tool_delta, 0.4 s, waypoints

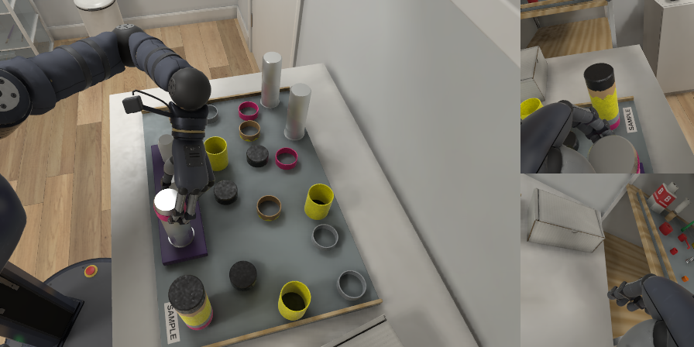R -158 519 -69, 0 100 0, 98 0 -22, 96, tips 15 -12 123, 21 106 124, 4 106 125, -13 107 122, -28 104 102. L -160 591 332, -42 89 -20, -46 -2 89, 53, tips 15 -11 124, 24 -80 125, 7 -80 126, -10 -43 56, -22 -42 51. Base. Camera 772, 2 83 56, 100 -2 0

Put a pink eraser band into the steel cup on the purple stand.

R500500500 L462499569500508500486t501486499i499507499m500507499r500500500l500500500 B500500500
